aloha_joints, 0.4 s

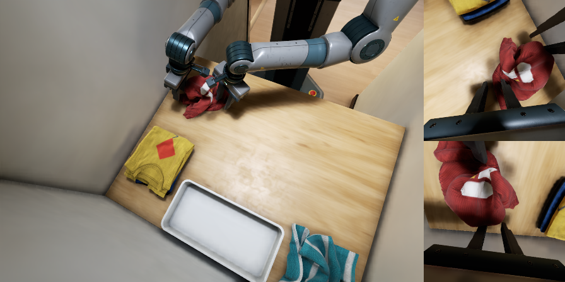R joints -5 7 5 111 -8 -103 -87, 413 -383 59, 5 -27 -96, 98 -15 9, 39. L joints 22 -6 -65 84 20 -84 35, 402 -205 47, 6 -24 -97, -53 -83 18, 38. Torso joints 931. Camera 789 -23 812, -27 -21 -94, -31 94 -12
[0.380, -0.108, -1.126, 1.466, 0.346, -1.475, 0.607, 0.30, -0.081, 0.120, 0.091, 1.946, -0.148, -1.802, -1.525, 0.30, 0.931]

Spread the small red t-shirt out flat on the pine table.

[0.415, -0.136, -1.181, 1.360, 0.367, -1.440, 0.639, 0.30, -0.057, 0.121, 0.086, 1.834, -0.142, -1.783, -1.528, 0.32, 0.931]
